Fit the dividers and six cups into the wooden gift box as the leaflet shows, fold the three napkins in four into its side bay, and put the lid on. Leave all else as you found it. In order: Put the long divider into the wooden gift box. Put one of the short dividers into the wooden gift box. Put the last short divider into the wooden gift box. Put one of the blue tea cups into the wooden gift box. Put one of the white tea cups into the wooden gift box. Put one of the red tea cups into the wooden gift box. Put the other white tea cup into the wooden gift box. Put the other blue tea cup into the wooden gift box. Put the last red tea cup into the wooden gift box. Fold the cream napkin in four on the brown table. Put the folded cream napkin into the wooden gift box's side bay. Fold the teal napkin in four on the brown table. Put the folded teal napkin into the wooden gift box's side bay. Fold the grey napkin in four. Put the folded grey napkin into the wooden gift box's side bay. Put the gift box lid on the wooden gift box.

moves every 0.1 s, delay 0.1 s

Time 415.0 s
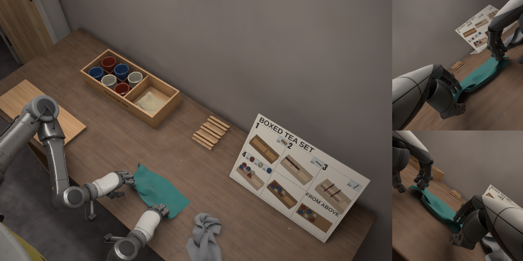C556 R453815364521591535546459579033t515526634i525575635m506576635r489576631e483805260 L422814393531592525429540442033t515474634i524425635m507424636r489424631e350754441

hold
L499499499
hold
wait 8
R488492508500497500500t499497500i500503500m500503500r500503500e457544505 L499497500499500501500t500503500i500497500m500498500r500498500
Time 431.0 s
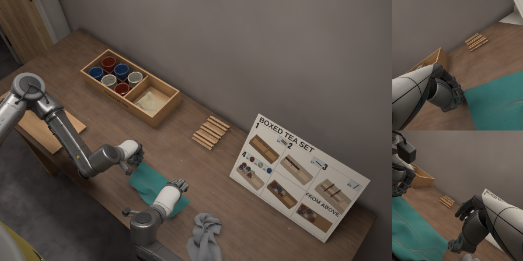C556 R470795377512592538551461577059t512513634i525588635m506589635r489589631e506740271 L430808422503600506453507412000t518455632i524440635m506440635r489445632e348726443

R506489495504502507500 L503473499502502499500t500492497e501482499
R506490495504501507500 L504473499502502499500t500492497
R506491496504501507500 L506473499502502499500t500492497
R505492497504501508500 L507473500503502498500t500492497
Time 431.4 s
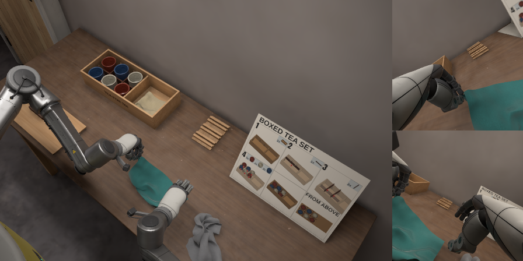C556 R472791375504591542556463574059t512513634i525588635m506589635r489589631e506737263 L432798422505600508451510413000t518455632i524440635m506440635r489445632e347718443

R505492498504501508500 L507474500503502498500t500492497
R505493498504501507500 L506474499502502499500t500492497e502483498
R504494499504500507500e499495489 L506474499502502499500t500492497e503482497
R505495500504500508500e499495490 L507473499503502498500t500492497e503484497
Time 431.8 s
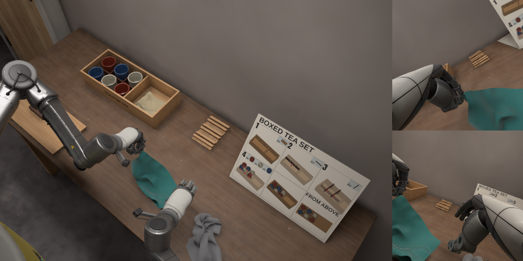C556 R475788375493587548562466571059t512513634i525588635m506589635r489589631e505735257 L436785422507599512448514416000t518455632i524440635m506440635r489445632e348711442

R504495501504500508500 L507473499503502498500t500492497e501485498
R504496501504500507500 L506474499502502499500t500492497e500486498
R503496502504500507500 L506473499502502499500t500492497e501485497
R503496502504501507500 L506473500503502498500t500492497e499485498
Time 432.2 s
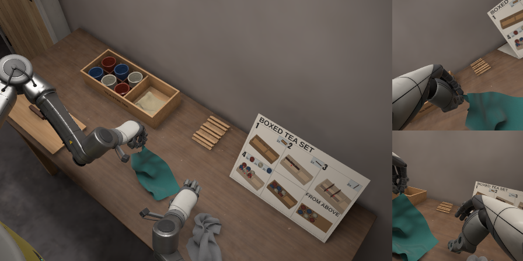C556 R476786376485584552565469569059t512513634i525588635m506589635r489589631e505735253 L439775422510598515446518418000t518455632i524440635m506441635r489445632e348704441

R503496501504501507500 L505474500503503498500t500492497e499486497
R503496501504500508500 L505473500503503498500t500492497
R503496502504500508500 L505473499503502498500t500492497
R503496502504500507500 L505474500503502498500t500492498m500504499
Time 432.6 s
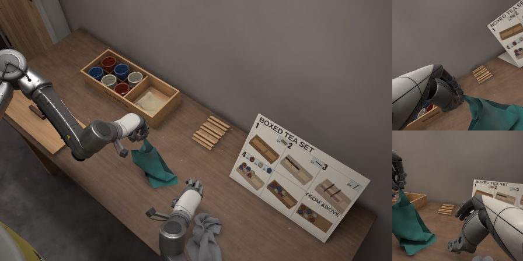C556 R478784377474577558569473567059t512513634i525588635m506589635r489589631e504736250 L442762422513597520443524421000t518455632i524440635m506441635r489445632e348698439

R504497502505500507500 L505474500502502497500t500492498
R504497502504501508500 L504473500503502497500t500492497e498486496
R503496502504500508500 L504473500503502498500t500491497i499508498r500501500
R503496501504500507500 L504473500503502498500t500491496m500504498
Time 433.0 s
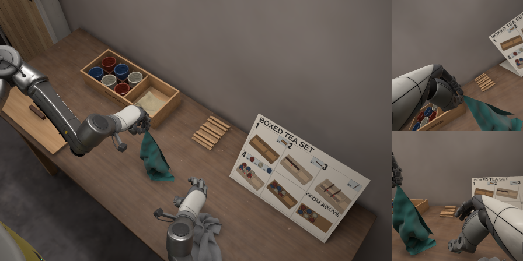C556 R480783378466570562572478565059t512513634i525588635m506589635r489589631e503739247 L445751422517596523442529424000t518455633i524440635m506442635r489445632e347692438

R503496501504500507500 L504473501503502498500t500491496
R503496502504501507500 L504473501503502497500t500491497i499508497
R502497502504501507500 L504474500503502497500t500491497e498488496
R502497502504500507500 L504475500502502498500t500491497
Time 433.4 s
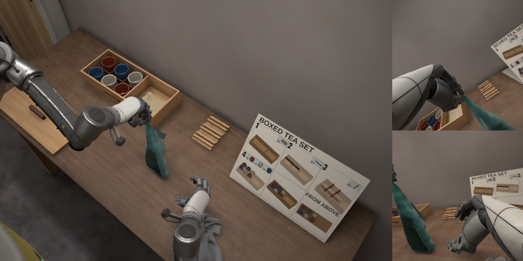C556 R481782379460564566575481564059t512513634i525588635m506589635r489589631e502742245 L448741423521594526441534427000t518455632i525441636m506445634r489446632e345687436

R502496501504500507500 L503477500502502498500t500491497m500501500r500501500
R502497501503500505500 L502481500502501498500t500492497
R501498501502500503500 L501486501502501499500t500492497
L500492501t500491497m500501500
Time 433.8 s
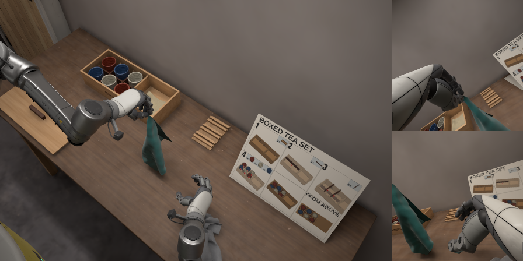C556 R482780379454556569576485563059t512513634i525588635m506589635r489589631e501746243 L450732423524593529440537429000t518454632i525440636m506445634r489447632e344684435

L499497500t500491497
Lt500491497
Lt500491497i499510497
Lt500491497
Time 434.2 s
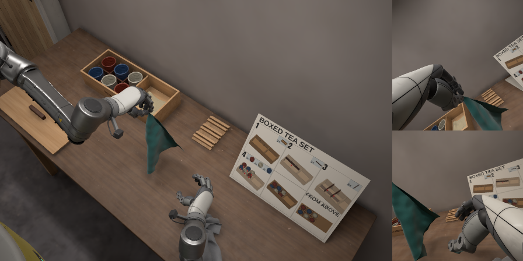C556 R482780380454556569576485563059t512513634i525588635m506589635r489589631e501746243 L450731423524593529440538430000t518454633i525440636m506445634r489447632e344683435

Lt500491497m500502500r500501500
Lt500491496m500502499
R498499500 Lt500491496i497510496
Lt500491496m500502499r500501500
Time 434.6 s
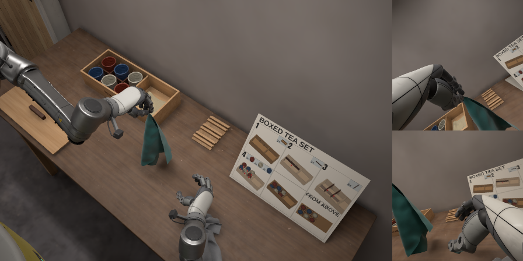C556 R482780379454556569576485563059t512513634i525588635m506589635r489589631e501746243 L450731423524593529440538430000t518454633i526441636m507446634r489448632e344683435

Lt500490497
Lt500490497
Lt500490497
Lt500491496
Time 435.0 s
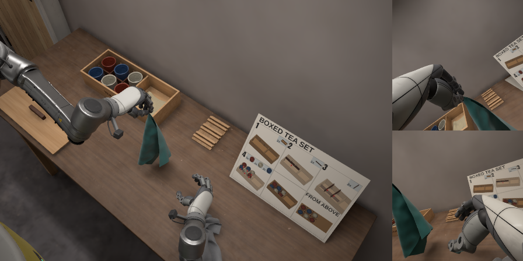C556 R482780380454556569576485563059t512513634i525588635m506589635r489589631e501746243 L450731423524593529440538430000t518453633i525440636m507446634r489449632e344683435

Lt500491496
Lt500491496
Lt500491497
Lt500491497
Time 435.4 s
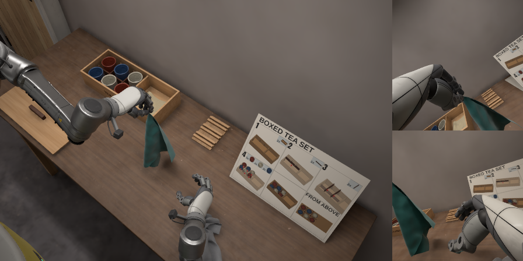C556 R482780380454556569576485563059t512513634i525588635m506589635r489589631e501746243 L450731423524593529440538430000t518453633i525441636m507446634r489449632e344683435

Lt500491497
Lt500491496
Lt500491496
Lt500491496
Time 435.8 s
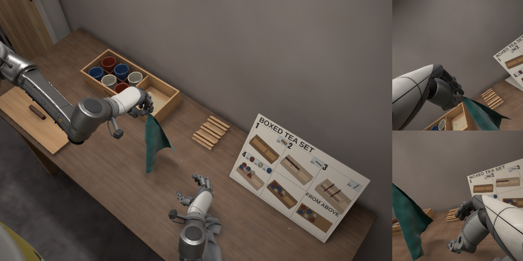C556 R482780380454556569576485563059t512513634i525588635m506589635r489589631e501746243 L450731423524593529440538430000t518453632i525441636m507446634r489449632e344683435

Lt500491497
Lt500490497
Lt500490497
Lt500491496
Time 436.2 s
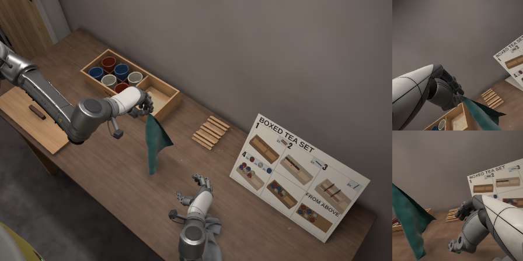C556 R482780380454556569576485563059t512513634i525588635m506589635r489589631e501746243 L450731423524593529440538430000t518453633i525440636m507446634r489449632e344683435

Lt500491496
Lt500491496
Lt500491497
Lt500491497
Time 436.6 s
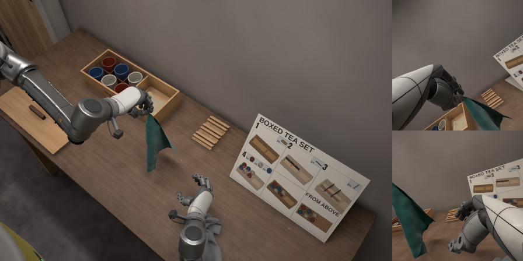C556 R482780380454556569576485563059t512513634i525588635m506589635r489589631e501746243 L450731423524593529440538430000t518453633i525440636m507446634r489449632e344683435

Lt500491497
Lt500491496
Lt500491496
Lt500491496
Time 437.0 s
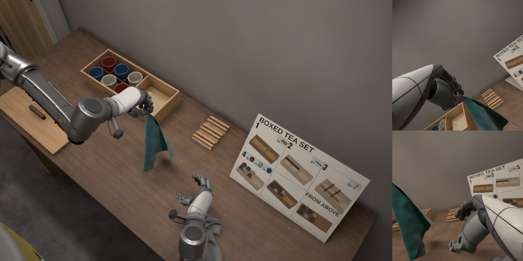C556 R482780380454556569576485563059t512513634i525588635m506589635r489589631e501746243 L450731423524593529440538430000t518453633i525440636m507446634r489449632e344683435

Lt500490497
Lt500490497
Lt500490497
Lt500491496
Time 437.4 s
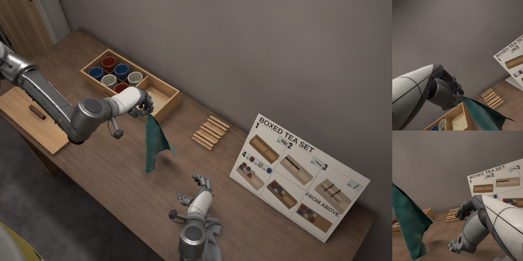C556 R482780380454556569576485563059t512513634i525588635m506589635r489589631e501746243 L450731423524593529440538430000t518453633i525440636m507446634r489449632e344683435

Lt500491496i498511496
Lt500491496
Lt500491497
Lt500491497
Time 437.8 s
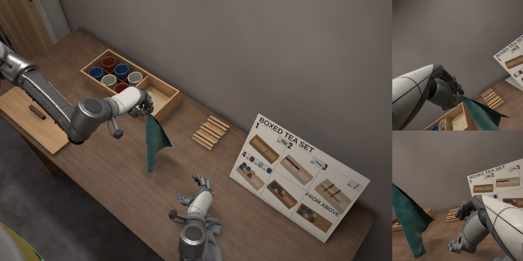C556 R482780380454556569576485563059t512513634i525588635m506589635r489589631e501746243 L450731423524593529440538430000t518453633i526440636m507447634r489449632e344683435

Lt500491497
Lt500491497
Lt500491497
Lt500491497
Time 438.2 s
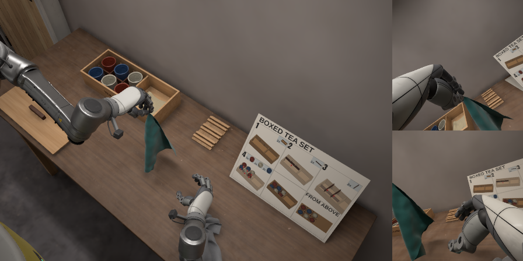C556 R482780380454556569576485563059t512513634i525588635m506589635r489589631e501746243 L450731423524593529440538430000t518453633i526440636m507447634r489449632e344683435

Lt500491497
Lt500491497
Lt500491497
Lt500491496i497512496
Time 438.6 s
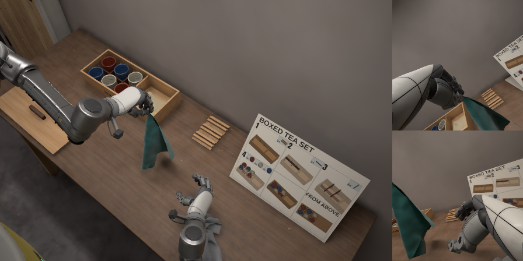C556 R482780380454556569576485563059t512513634i525588635m506589635r489589631e501746243 L450731423524593529440538430000t518452633i526440636m507447634r489449632e344683435

Lt500491496m500502500
Lt500491496
Lt501490497
Lt501489496
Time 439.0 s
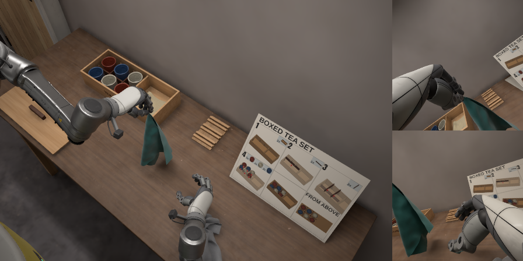C556 R482780380454556569576485563059t512513634i525588635m506589635r489589631e501746243 L450731423524593529440538430000t518453633i525441636m507448634r489449632e344683435

Lt501489496
Lt501489496i498512496
Lt501489496
Lt501489496
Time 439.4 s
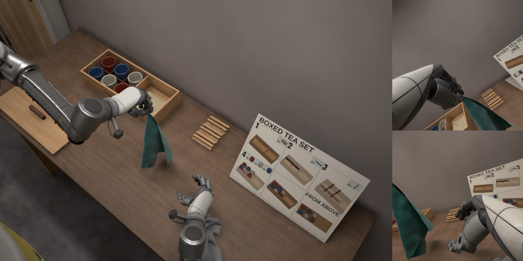C556 R482780380454556569576485563059t512513634i525588635m506589635r489589631e501746243 L450731423524593529440538430000t518453633i525441637m507448634r489449632e344683435

Lt501489496m499502499
Lt501489496
Lt501489496
Lt501489496
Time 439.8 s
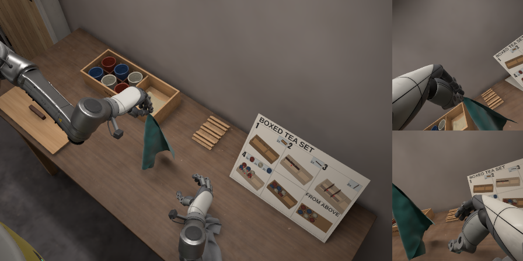C556 R482780380454556569576485563059t512513634i525588635m506589635r489589631e501746243 L450731423524593529440538430000t518453633i525441637m506449634r489449632e344683435

Lt501489495
Lt501489495
Lt501489496
Lt501489496
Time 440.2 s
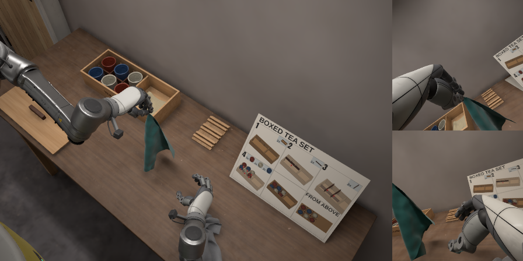C556 R482780380454556569576485563059t512513634i525588635m506589635r489589631e501746243 L450731423524593529440538430000t518453633i525441637m506449634r489449632e344683435

Lt501488496
Lt501489496
Lt501489496
Lt501489496
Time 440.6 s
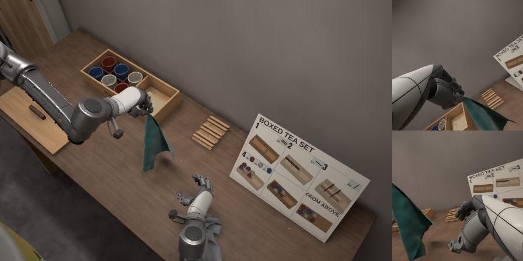C556 R482780380454556569576485563059t512513634i525588635m506589635r489589631e501746243 L450731423524593529440538430000t518453633i525441637m506449634r489449632e344683435

Lt501489496
Lt501489496
Lt501489496
Lt501489496
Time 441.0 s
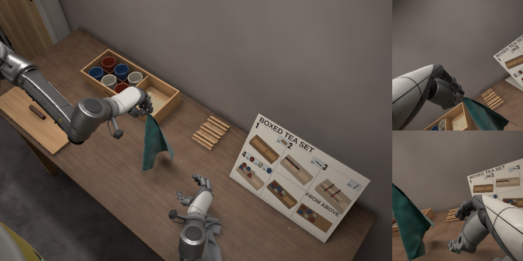C556 R482780380454556569576485563059t512513634i525588635m506589635r489589631e501746243 L450731423524593529440538430000t518453633i525441637m506449634r489449632e344683435

Lt501489496
Lt501489495i498512495
Lt501489495
Lt501489496
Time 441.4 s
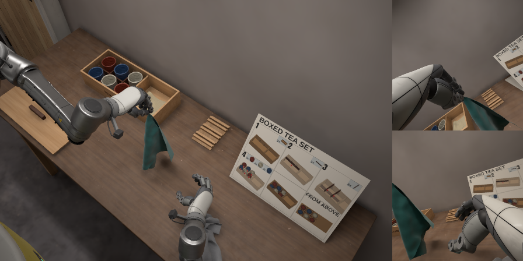C556 R482780380454556569576485563059t512513634i525588635m506589635r489589631e501746243 L450731423524593529440538430000t518453633i526442636m506449634r489449632e344683435

Lt501489496
Lt501489496
Lt501489496
Lt501489496
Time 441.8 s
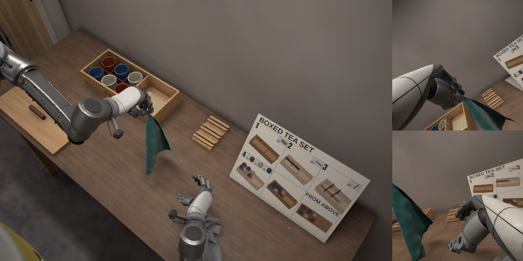C556 R482780380454556569576485563059t512513634i525588635m506589635r489589631e501746243 L450731423524593529440538430000t518453633i527441636m506449634r489449632e344683435

Lt501489496
Lt501489496
Lt501489496
Lt501489496
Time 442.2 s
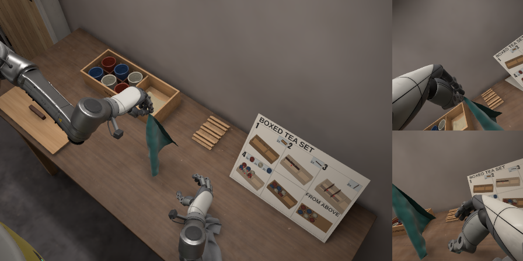C556 R482780380454556569576485563059t512513634i525588635m506589635r489589631e501746243 L450731423524593529440538430000t518452633i527441636m506449634r489449632e344683435

Lt501490496
Lt501490496
Lt501490496
Lt501490496
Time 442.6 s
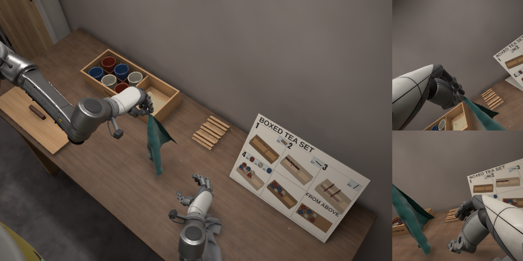C556 R482780380454556569576485563059t512513634i525588635m506589635r489589631e501746243 L450731423524593529440538430000t518452633i527441636m506449634r489449632e344683435

Lt501489496
Lt501489496
Lt501490496
Lt501490496
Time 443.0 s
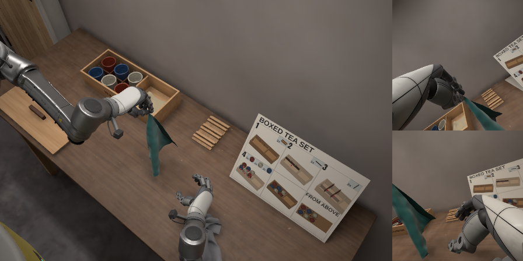C556 R482780380454556569576485563059t512513634i525588635m506589635r489589631e501746243 L450731423524593529440538430000t518452633i527441636m506448634r489449632e344683435

Lt501490496
Lt501490496
Lt501489496
Lt501489496
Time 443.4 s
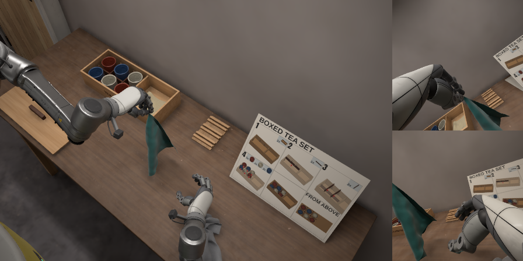C556 R482780380454556569576485563059t512513634i525588635m506589635r489589631e501746243 L450731423524593529440538430000t518452633i527441636m506449634r489449632e344683435

Lt501490496
Lt501490496
Lt501490496
Lt501489496
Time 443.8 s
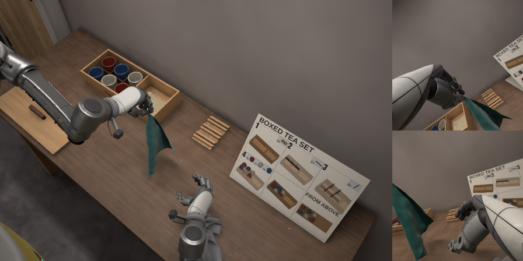C556 R482780380454556569576485563059t512513634i525588635m506589635r489589631e501746243 L450731423524593529440538430000t518452633i527441636m506449634r489449632e344683435

Lt501489496
Lt501490496
Lt501490496
Lt501490496
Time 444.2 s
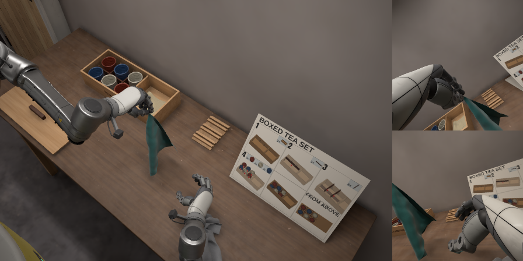C556 R482780380454556569576485563059t512513634i525588635m506589635r489589631e501746243 L450731423524593529440538430000t518452633i527441636m506448634r489449632e344683435

Lt501490496
Lt501489496
Lt501489496
Lt501490496
